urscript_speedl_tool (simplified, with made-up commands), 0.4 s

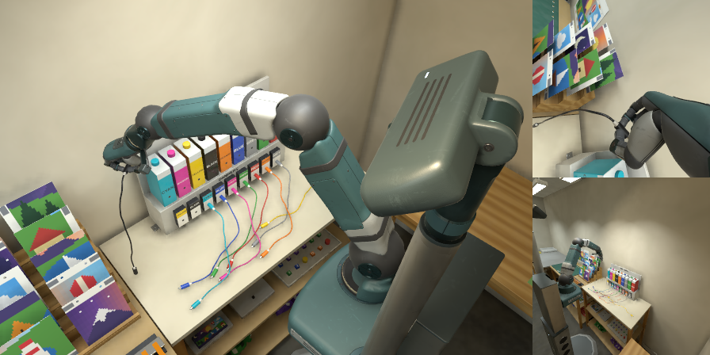R -353 816 771, 1 98 20, -99 -2 17, 0, tips 18 36 105, 19 57 108, 7 45 62. Base. Camera 1197, 0 74 68, 100 -1 0

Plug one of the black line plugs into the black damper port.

speedl(in_tool([0.036, 0.050, 0.030, -0.01, 0.01, -0.03]), a=5)
rq_move(255)
set_thumb([-0.003, -0.028, 0.020])
set_index([-0.005, 0.020, 0.022])
set_middle([0.000, 0.003, -0.004])
set_base([0.000, 0.000, 0.000])
